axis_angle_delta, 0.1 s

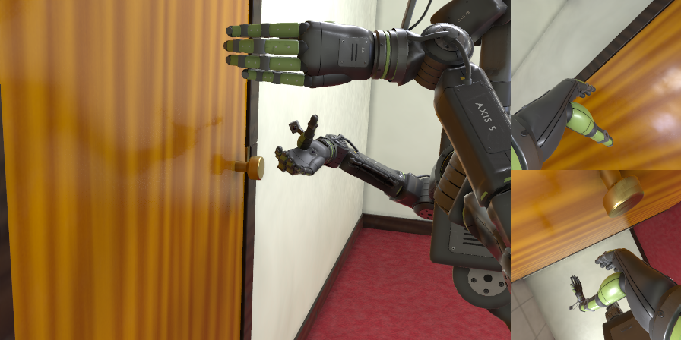R 394 -120 1073, -15 75 65, 50 62 -60, 88, tips 15 -5 125, 21 99 125, 4 98 125, -12 100 122, -27 97 106. L 317 428 1305, 96 -29 -4, -29 -95 -7, 96, tips 15 12 123, 21 -106 124, 4 -106 125, -13 -107 122, -28 -104 102. Camera 65 1283 1357, 28 -93 -24, -96 -29 3

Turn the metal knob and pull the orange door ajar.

right position: 0.4 -0.8 -2.6; rotation: 0.71 0.65 0.26 15.7; thumb: 0.0 0.0 0.0; index: 0.0 0.0 0.0; middle: 0.0 0.0 0.0; ring: 0.0 0.1 0.0; little: 0.0 0.0 0.0
left position: -0.7 0.2 0.0; rotation: 0.74 0.57 0.37 0.1
